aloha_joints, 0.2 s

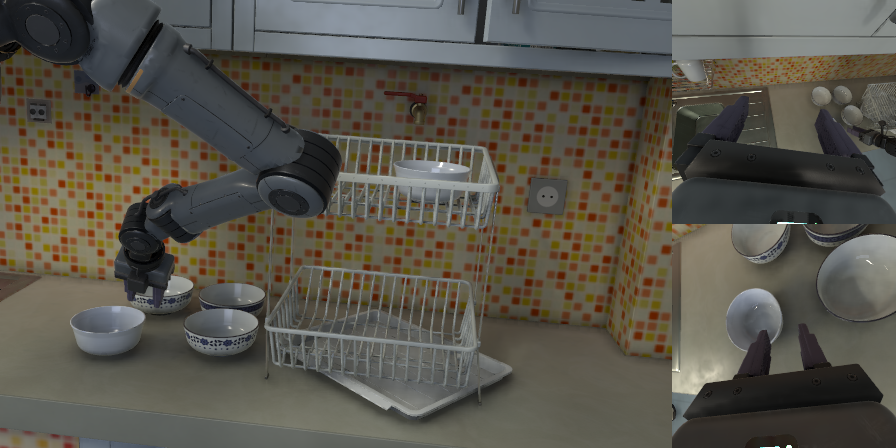R joints 32 52 -76 111 -15 -45 -84, 457 -164 146, 56 22 -80, 10 -97 -20, 40. L joints 5 100 26 132 -63 3 -54, 470 332 624, 72 -23 -65, -30 -95 1, 94. Torso joints 622. Camera -681 -630 601, 97 9 -24, 11 -99 6
[0.091, 1.744, 0.457, 2.310, -1.094, 0.054, -0.948, 1.00, 0.567, 0.913, -1.320, 1.930, -0.254, -0.782, -1.473, 0.43, 0.622]

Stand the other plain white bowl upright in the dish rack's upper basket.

[0.092, 1.742, 0.457, 2.311, -1.094, 0.054, -0.948, 1.00, 0.569, 0.821, -1.336, 1.801, -0.215, -0.741, -1.509, 0.43, 0.622]
